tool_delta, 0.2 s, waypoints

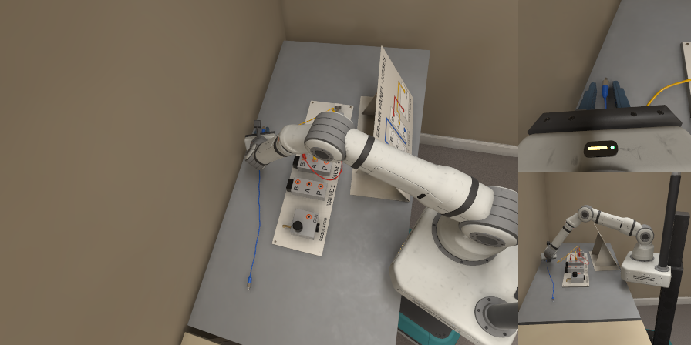R -190 1064 686, -3 57 82, 100 0 4, 30. Base. Camera 1940, -17 89 42, 98 19 0

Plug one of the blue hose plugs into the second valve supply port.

R495500505
